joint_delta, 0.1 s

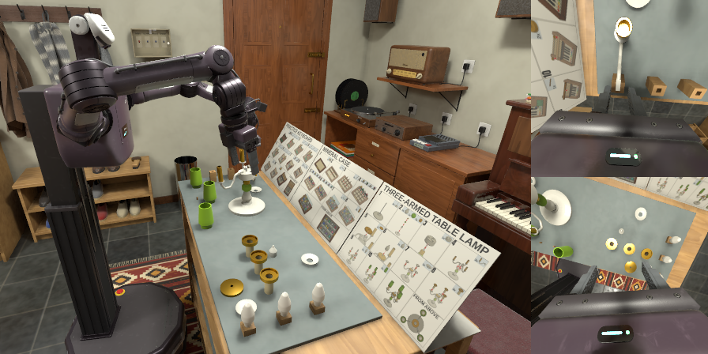R joints 144 55 -132 89 -82 29 86, 530 -362 370, 18 11 -98, 53 -85 0, 80. L joints 98 29 -127 52 -69 23 37, 619 341 115, -1 5 -100, -98 -19 0, 31. Torso joints 759. Base. Camera 450 -1202 714, 15 90 -41, 99 -16 1

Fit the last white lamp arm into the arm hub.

R501501500501499500500500 L497494499490502501497500 B500500500
